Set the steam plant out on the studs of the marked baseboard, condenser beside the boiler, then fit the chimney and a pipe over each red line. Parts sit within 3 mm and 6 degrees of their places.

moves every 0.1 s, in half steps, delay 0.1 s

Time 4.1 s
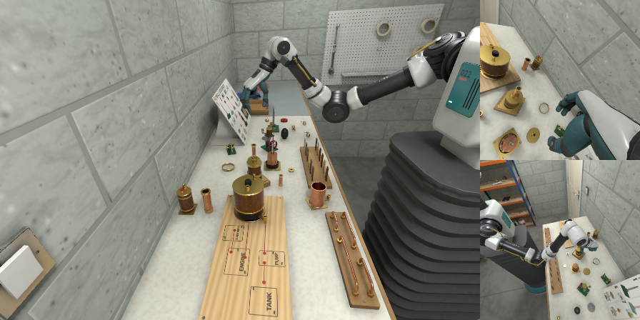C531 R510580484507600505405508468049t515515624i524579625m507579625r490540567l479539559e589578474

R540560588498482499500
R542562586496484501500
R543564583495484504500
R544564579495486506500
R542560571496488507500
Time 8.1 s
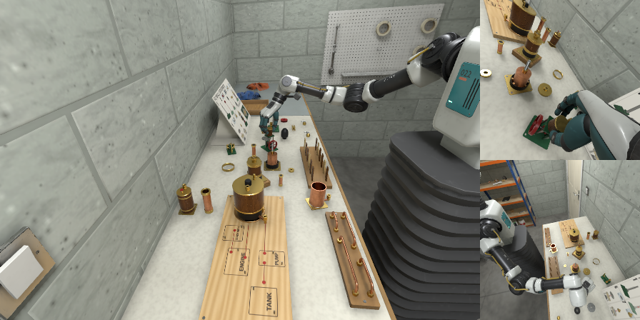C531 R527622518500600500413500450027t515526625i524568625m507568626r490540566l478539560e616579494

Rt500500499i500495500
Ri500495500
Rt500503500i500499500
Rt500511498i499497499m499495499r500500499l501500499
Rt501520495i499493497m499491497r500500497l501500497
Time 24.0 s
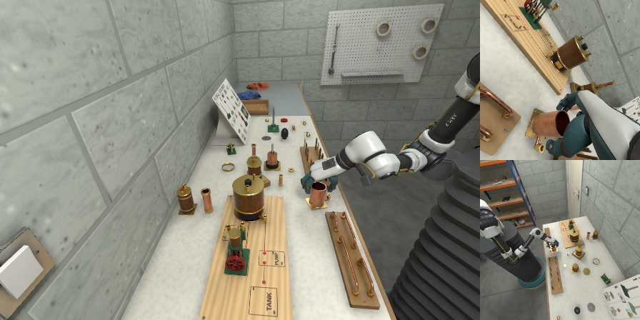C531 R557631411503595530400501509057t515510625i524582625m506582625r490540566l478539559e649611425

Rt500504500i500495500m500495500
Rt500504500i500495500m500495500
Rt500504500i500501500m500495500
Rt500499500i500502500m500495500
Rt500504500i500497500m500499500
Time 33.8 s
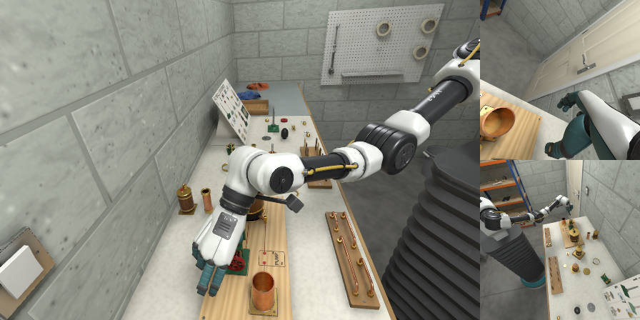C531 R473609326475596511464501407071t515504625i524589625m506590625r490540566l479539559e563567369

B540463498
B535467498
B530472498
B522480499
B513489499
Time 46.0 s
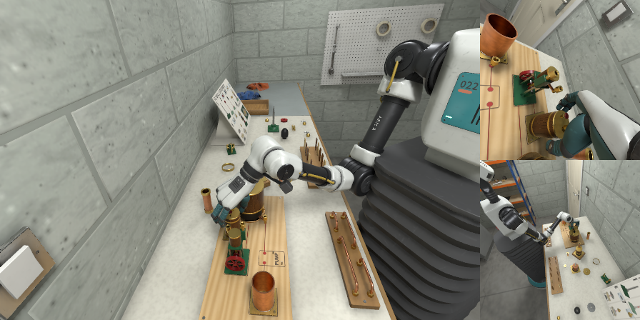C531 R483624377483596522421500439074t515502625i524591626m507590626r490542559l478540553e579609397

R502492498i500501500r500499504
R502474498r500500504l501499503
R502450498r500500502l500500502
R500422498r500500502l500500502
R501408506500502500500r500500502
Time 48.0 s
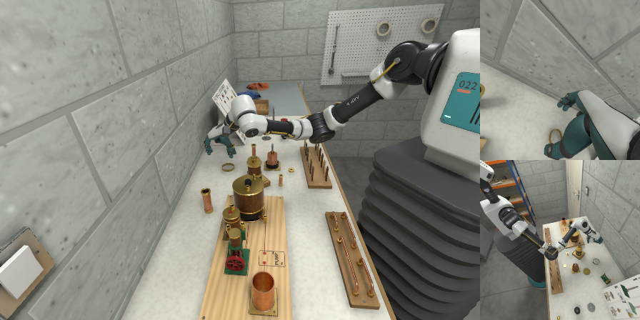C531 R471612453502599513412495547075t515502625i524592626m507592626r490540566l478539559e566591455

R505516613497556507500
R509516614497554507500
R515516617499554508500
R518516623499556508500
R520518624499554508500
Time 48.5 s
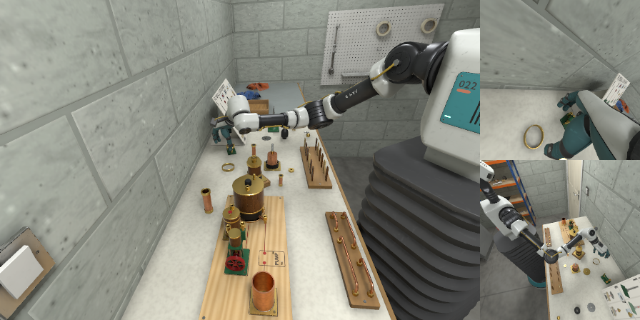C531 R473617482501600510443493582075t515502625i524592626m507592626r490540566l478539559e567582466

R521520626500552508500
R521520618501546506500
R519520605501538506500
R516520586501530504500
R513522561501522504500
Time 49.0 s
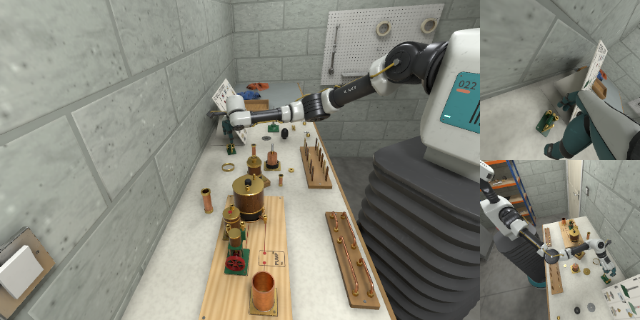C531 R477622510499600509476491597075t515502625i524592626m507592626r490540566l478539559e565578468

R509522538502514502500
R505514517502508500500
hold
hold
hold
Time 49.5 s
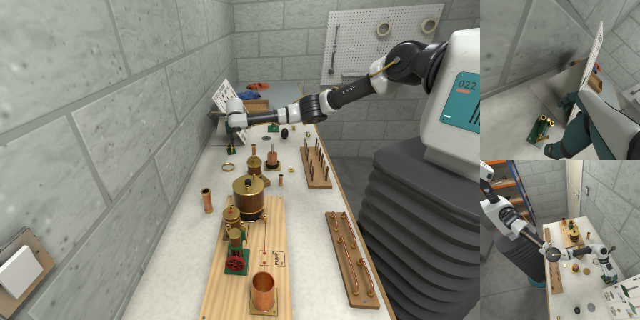C531 R477626515499600510483490598075t515502625i524592626m507592626r490540566l478539559e562578465

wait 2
R500508500t500501500m500499500
R498524500500500502500t500509500i499497500m500495499r500500499l501500499
R498540498t500502500i499500500m500499500r499500500l501500500
R500548498t500511500i499495500m500494500r500500498l500500499
R500546498t499497499i500499499m500501500r500500501l500500501
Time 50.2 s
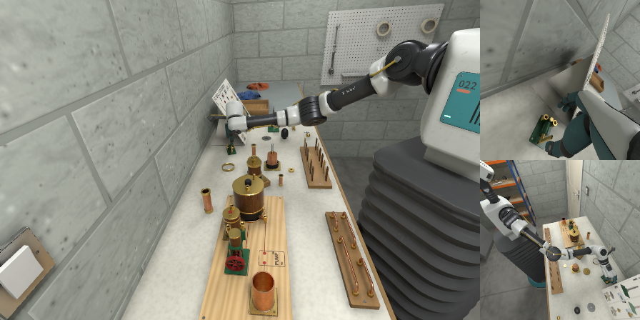C531 R477632515498600509483491598069t515507625i523591626m507590625r490540565l479539559e560581461

R502542498t500496500
R502530498i501502500
R505522497t500497500
R503508496
hold
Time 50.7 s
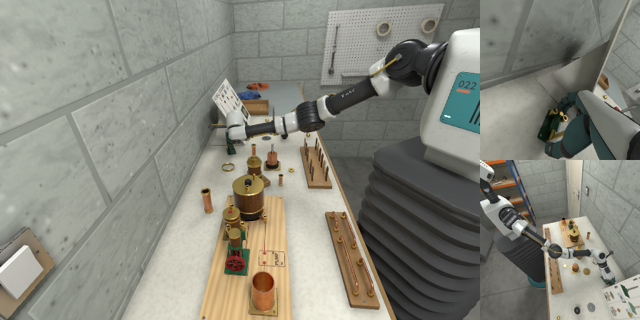C531 R477641515498600509483490598072t515504625i524590625m507590625r490540566l479539560e557583456

hold
R504496499
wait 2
Rt500505500i500496500m500495500
hold
Rt500505500i500496500m500495500
Rt500504500i500495500m500495500
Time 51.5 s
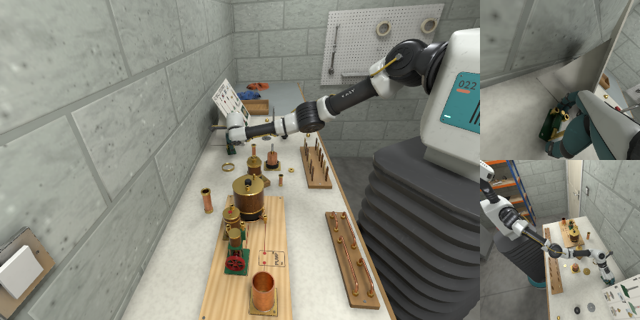C531 R477641515498600509483490598064t515507624i524587626m507586625r490540566l479539560e557583456

Rt500504500m500495500
Rt500504500i500495500m500495500
Rt500499500i500495500m500495500
Rt500499500i500495500m499500500
Rt500505500i500499500m500499500
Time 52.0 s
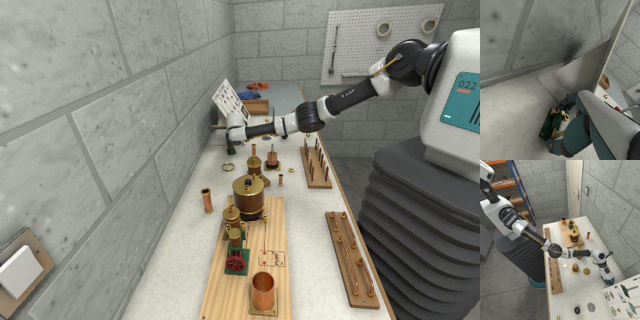C531 R477641516498600510483490598056t515509624i524580626m507579625r490540566l479539560e557583456

Rt501516499i499496500m500495499r500500497l500501498
Rt501524497i499492499m500490498l501500497
Rt501524496i499489498m500489497r500500497l501500497
Rt501524496i499487498m499487497r500500497l501501497
Rm499486497r500500497l501500498
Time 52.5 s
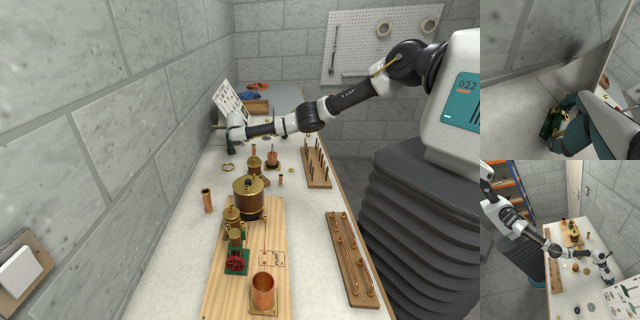C531 R477641516498600509483490598052t515513624i523580625m507580625r490540563l479539557e557583456

Rr500500497l500500498
Rm499487497r500500497l500500498
hold
R505492497r500501497l500501498
R504474499
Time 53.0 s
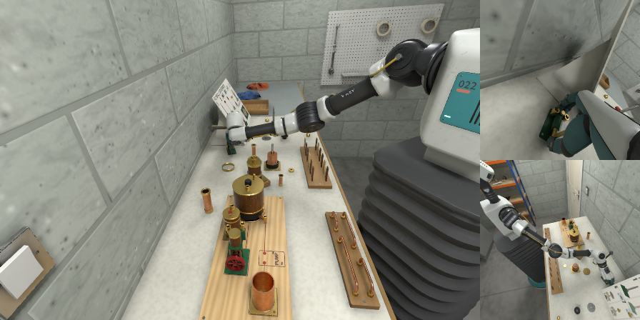C531 R477641515498600509483491598051t515513625i523579625m506579625r490540559l479540553e557583456

R502452498502500500500
R500428492r500501499l500501499
R495416481500496500500
R481414462500486500500
R468418443500476500500r499501499
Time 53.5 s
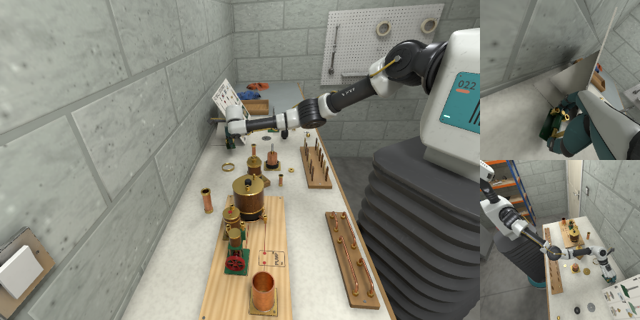C531 R476628514498599510482490598051t515513625i523579625m506579625r490541557l478541552e561579463

R459426427500470500500
R456430422500466500500
R457438425500468500500
R462448432500472500500
R468466445500478500500
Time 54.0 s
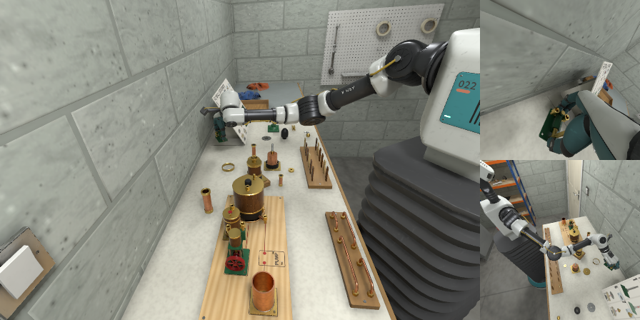C531 R465613497496599509458490590051t515513625i523579625m506579625r490542556l478542551e558579461

R476484457498484500500
R486494475
hold
hold
hold
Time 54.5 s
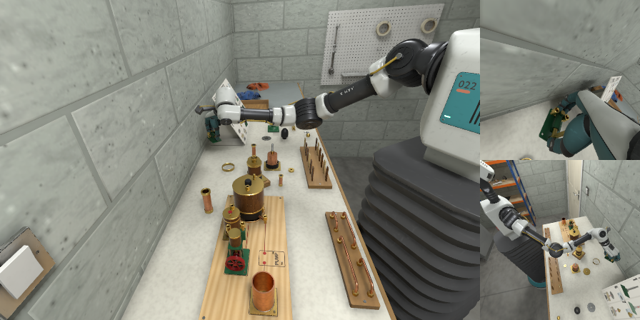C531 R460610490495600508450491586051t515513625i523579625m506579625r490542556l478542551e556580457

R504494499
hold
B500504502
B499514509
B497529518
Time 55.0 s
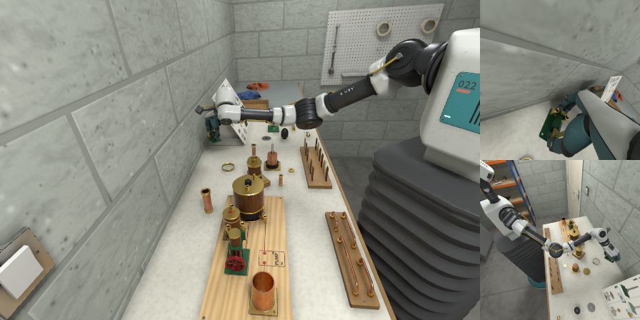C531 R460610489495600508449491586051t515513625i523579625m506579625r490542556l478542551e556580455

B496544527
R509486486 B495554533
B494558535
R504496499502500501500 B494556534
R501502511 B495550531
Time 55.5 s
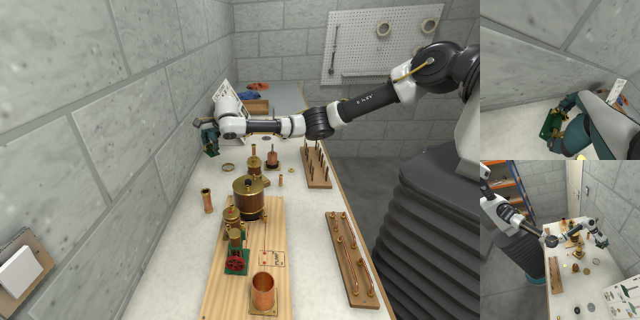C531 R462609448494599508441490580051t515513625i523579625m506579625r490542556l478542551e561580424

B496538524
B497524515
hold
hold
hold
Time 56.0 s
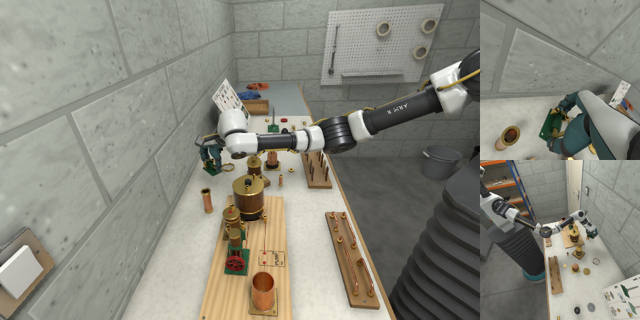C531 R465610426494599508436490576051t515513625i523579625m506579625r490542556l478542551e563580411

hold
hold
hold
hold
hold
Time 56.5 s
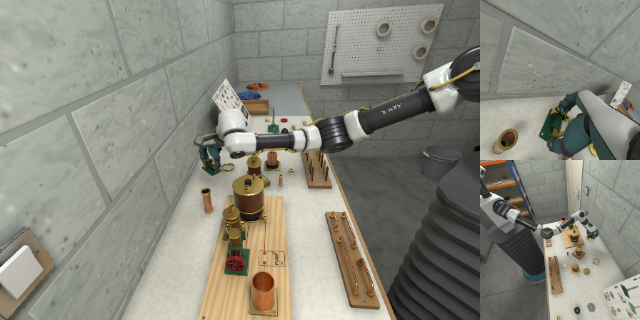C531 R464610427494599508436490576051t515513625i523579625m506579625r490542556l478542551e564580411

hold
Ri501488498r500501500
hold
R507488492
R517476478500496500500
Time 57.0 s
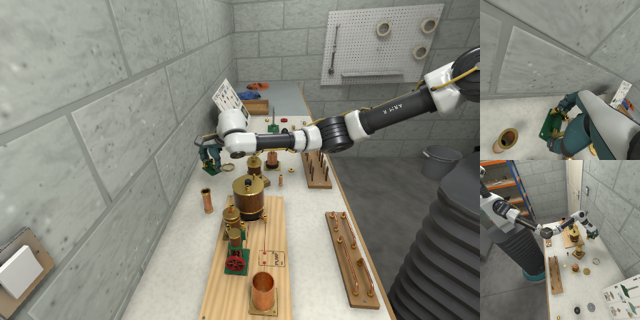C531 R464610427494599508436490576052t515513625i524579625m506579625r490543556l478542551e564580411

R527466461500492500500
R539462440500488500500
R550464422500484500500
R559464411500482500500
R561466403500478500500
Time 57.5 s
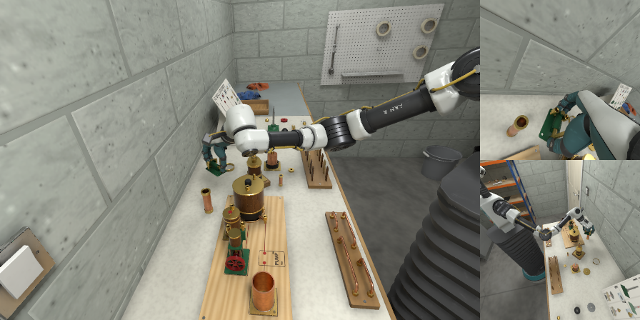C531 R472603415493599508430490570052t515512625i524579625m506579625r490543556l478542551e569582417

R563468399498476499500
R563470399498474499500
R563470399499474497500
R563472399499474497500
R561472397499472497500
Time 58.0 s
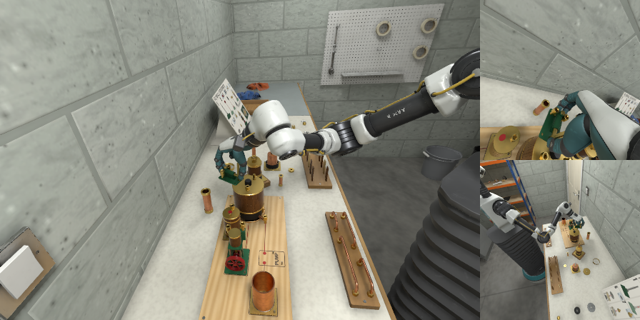C531 R487597391492600506417490555052t515512625i524579625m506579625r490543556l478542551e573589412

R561476397500472500500
R561486397500472500500
R561502399500474500500
R559524404499474497500
R553550413499474497500
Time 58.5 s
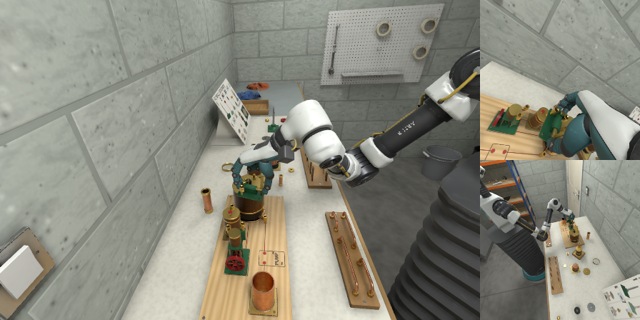C531 R501595367491600504407490535052t515512625i524579625m506579625r490543556l478542551e580603386

R545576431500474500500
R533594450500476500500
R521604472500480500500
R513604483498482499500
R507596492498486499500t502525495i499489499
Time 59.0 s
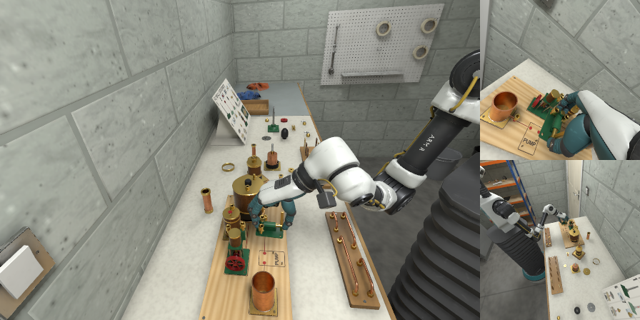C531 R510615354491600502402491516052t515512625i524579625m506579625r490543556l478542551e600612381

R503578497500490500500
R501558498
R501536498
R501516496
hold
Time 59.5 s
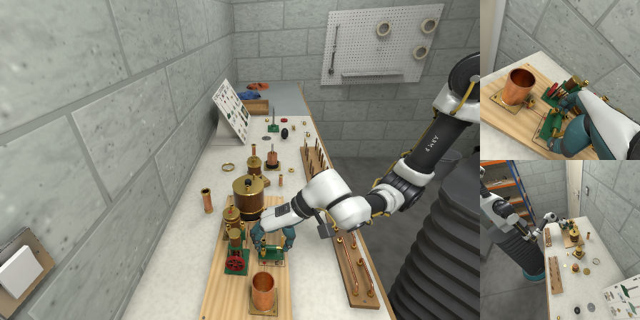C531 R510632353491600501401491510052t515513624i524579625m506579625r490543556l478542551e606613384

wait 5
R501496498
hold
hold
hold
R503498499
R504500500
R504502501
R504502501
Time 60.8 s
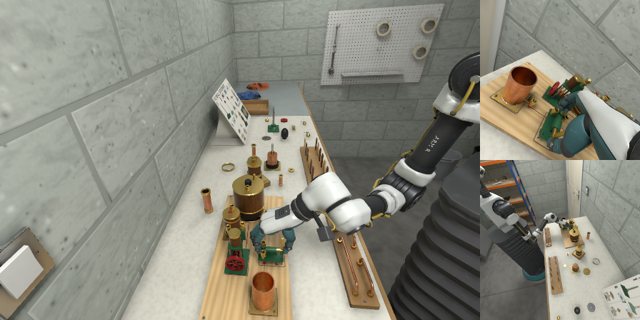C531 R510632353491600501401491510052t515513624i524579625m506579625r490543556l478542551e606613384

R504504500
R504506500
R503508499
R501508498
R501508498
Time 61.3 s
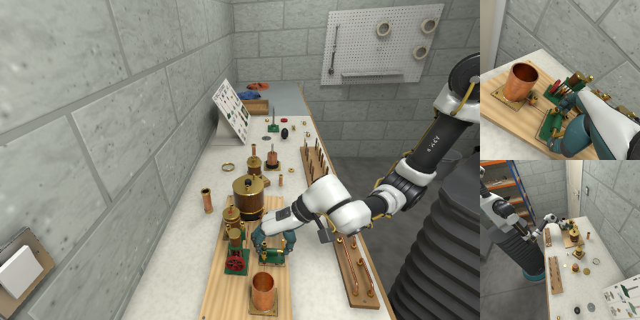C531 R510634354491600501401491510052t515513624i524579625m506579625r490543556l478542551e607614384

R503506499
R503506499
R501506498
R501504498
hold
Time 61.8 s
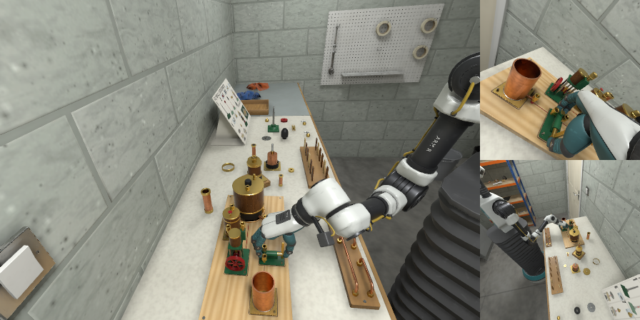C531 R510637354491600501401491510052t515513624i524579625m506579625r490543556l478542551e608614384

hold
Rt501515498i500493499m499492498
Rt500502500i500499500m500499500
Rt500498500i500502500m500502500
Rt500497500i500504500m500504500
Rt500494500i500507500m500507500r500499501l500499501
Rm500506500r500498504l500498504
R501498498t500497500i500503500m500503500r500499503l500499503
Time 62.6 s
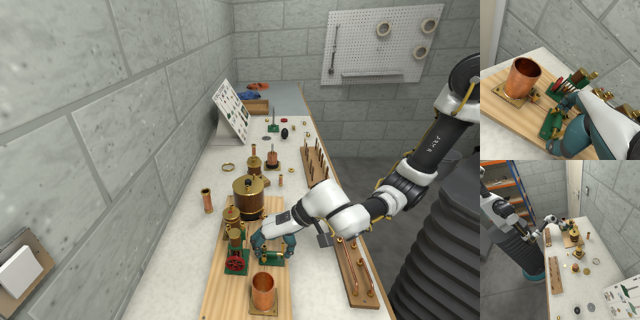C531 R510637354491600501401491510065t515506624i524587626m506586625r490541558l478540553e608614384

Rt499500500r500499507l501498503
R501488498t500501500l501499504
R501466498t500501500
R501438498r500500502l500501503
R501412498l500500502
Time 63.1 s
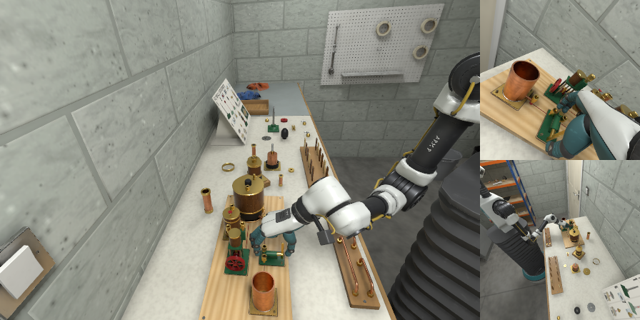C531 R510632354491600501401491510066t515506624i524587626m506587625r490540565l478539558e606613384

R501394498500502500500r500500501
R498380499500506500500
R487382506501510498500
R463390518501512496500
R439412533500516496500
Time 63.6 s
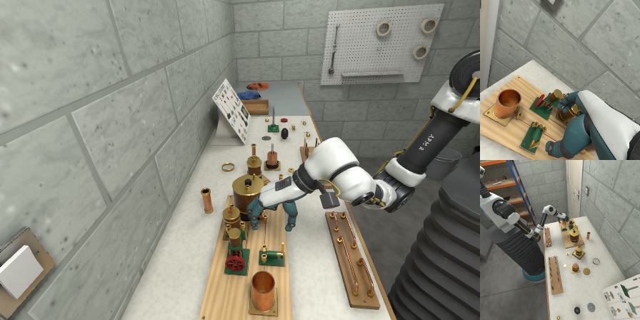C531 R507606355492600501402492516066t515506624i524587626m506587625r490540566l478539560e590609381

R415450545500518496500
R403486556499520497500
R400512563499520497500
R407524568499522497500
R413530574499522497500
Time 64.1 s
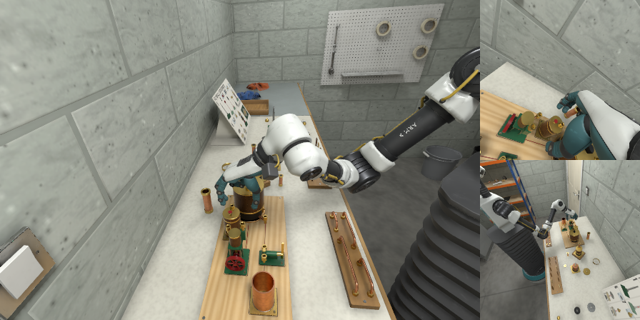C531 R485602369496600502405496531066t515507624i524587626m506587625r490540566l478539560e572597391

R419530581499522497500
R428530591498522499500
R436530598500522500500
R444532605500520500500
R454532602500518500500
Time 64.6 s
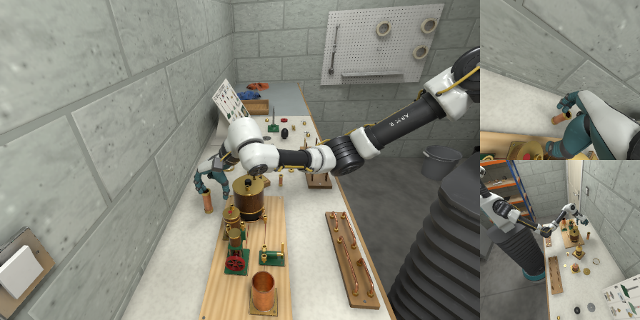C531 R467610391499600501412499548066t515507624i524587626m506587625r490540566l478539560e564588398

R460532596498514499500
R469532578500512500500
R478532554500508500500
R489528530
R498516512
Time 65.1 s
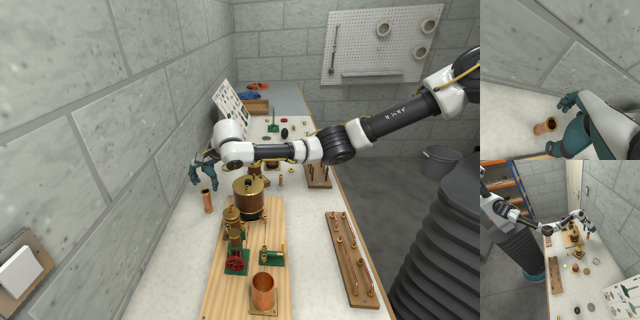C531 R460619408500600500417501556066t515507624i524587626m506587625r490540566l478539560e561583400

hold
R503496499
hold
Rt500504500i500497500m500496500
R503506499500502500500t500505500i500490500m500495500
R501520496t500505500i500495500m500495500
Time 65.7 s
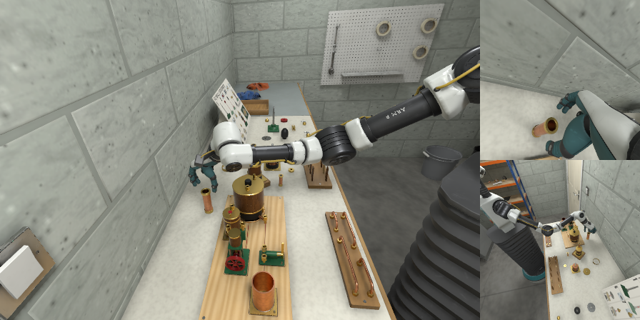C531 R459620409500600500417500556059t515509624i524583626m506584625r490540566l478539560e561583400

R501530496t500505500i500495500m500495500
R501532496502500501500t500504500i500497500m500495500
R503530497t500504500
R503522497t500504500i499497500
R504510500t500501500i500499500
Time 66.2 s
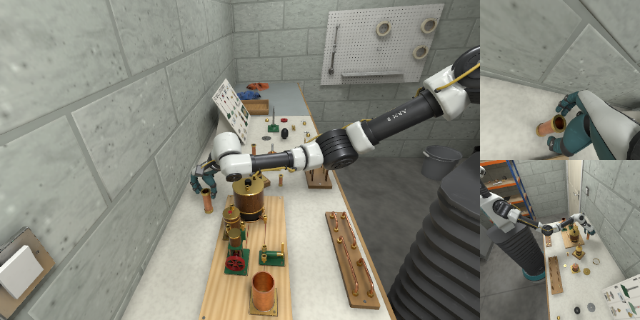C531 R459628408500600501418500557047t515516624i524577626m506577625r490540566l478539560e561585397

Rt500501500
R504498500i500501500
R503496499
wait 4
R504494500
hold
hold
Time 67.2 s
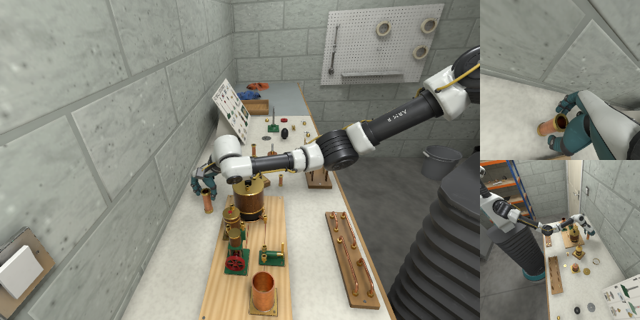C531 R459628408500600501418500557046t515516624i524577626m506577625r490540566l478539560e561585397

R504496500
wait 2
Rt500505500i500495500m500495500
hold
Rt500505500i500494500m500495500
Rt500504500i500494500m500495500
